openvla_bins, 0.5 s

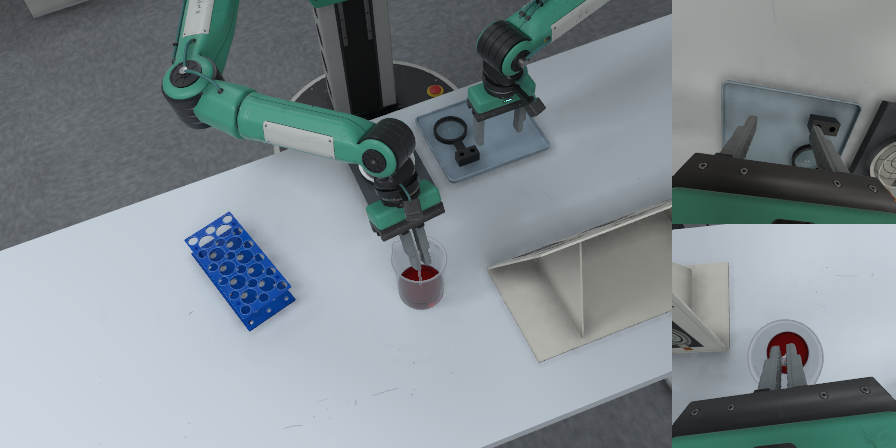R 137 57 1297, 29 83 48, -89 42 -17, 8. L 305 -174 1491, 12 57 81, -94 34 -10, 68. Camera 1962, -12 -57 -82

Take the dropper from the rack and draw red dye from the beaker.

121 93 78 128 128 128 20 128 128 128 128 128 128 159
